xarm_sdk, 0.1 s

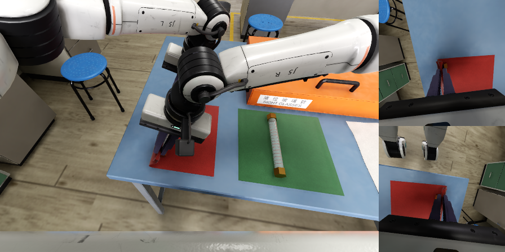R 356 73 53, 5 34 -94, 13 93 35, 8. L 532 47 51, 4 35 -94, -13 -93 -35, 8. Base. Head 0 55. Camera 142 0 460, 57 0 -82, 0 -100 0
right.set_servo_cartesian([356.4, 73.3, 53.3, 159.7, -0.1, 171.9])
right.set_gripper_position(51)
left.set_servo_cartesian([531.8, 47.1, 51.2, -159.4, 0.4, -7.8])
left.set_gripper_position(55)
base.move(0.0, 0.0, 0.0)
head.move(0.0, 54.9)

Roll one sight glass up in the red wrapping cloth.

right.set_servo_cartesian([355.3, 65.4, 47.9, 155.1, -0.2, 171.9])
right.set_gripper_position(38)
left.set_servo_cartesian([530.6, 39.3, 45.8, -154.8, 0.1, -8.2])
left.set_gripper_position(49)
base.move(0.0, -0.1, 0.0)
